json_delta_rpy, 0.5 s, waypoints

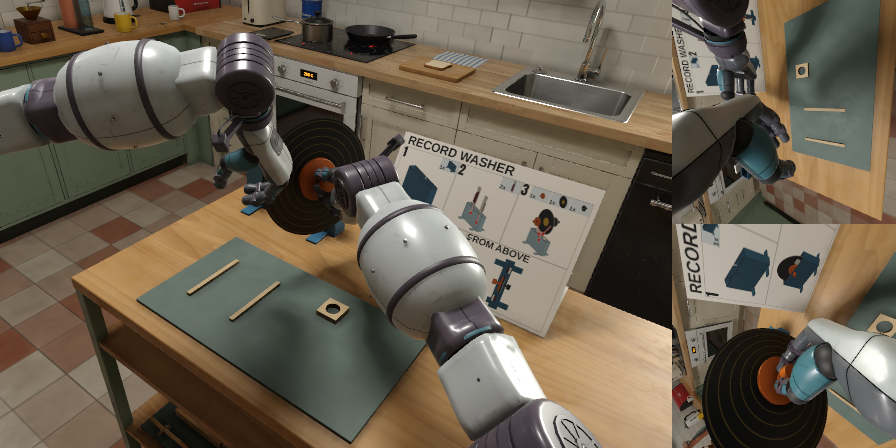R 842 293 217, 32 94 -8, 39 -21 -90, 7, tips 21 41 152, 30 71 154, 5 65 153. L 661 352 257, -7 70 -71, -66 50 55, 34, tips 22 -30 153, 30 -85 154, 6 -85 154. Base. Camera 138 -236 698, 68 48 -55, 60 -80 5

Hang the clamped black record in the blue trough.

{"right": {"position": {"x": 4.5, "y": 4.8, "z": 1.6}, "rotation": {"roll": 4.7, "pitch": -0.8, "yaw": -1.3}, "grip": 0.00, "thumb": {"thumb_x": 3.5, "thumb_y": 28.8, "thumb_z": -11.3}, "index": {"index_x": -1.0, "index_y": -20.6, "index_z": -8.8}, "middle": {"middle_x": 1.0, "middle_y": -8.0, "middle_z": -3.0}}, "left": {"position": {"x": 64.5, "y": 9.3, "z": 55.2}, "rotation": {"roll": -13.9, "pitch": -9.5, "yaw": 49.0}, "thumb": {"thumb_x": 0.2, "thumb_y": -0.4, "thumb_z": -0.3}, "middle": {"middle_x": 0.0, "middle_y": 0.2, "middle_z": 0.0}}, "base": {"forward": 0.0, "left": 0.1, "turn_left": 0.0}}
